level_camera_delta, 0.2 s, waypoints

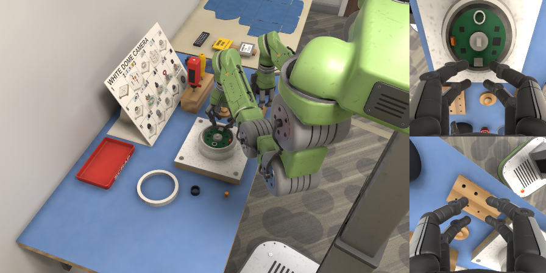R 235 951 1098, 0 100 -1, 26 -1 -96, 28, tips 19 -22 147, 18 22 147, -18 20 147, -18 -21 146. L 81 928 959, 0 100 -1, -94 1 34, 31, tips 19 25 146, 18 -22 146, -18 -19 146, -18 18 146. Base. Camera 1042, 1 72 69, 100 -2 0

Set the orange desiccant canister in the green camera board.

R482492480500500500498t500500500i500500500m500500500r500500500 L489462484500500500497t500498500i500500500m500498500r500504500 B500500500
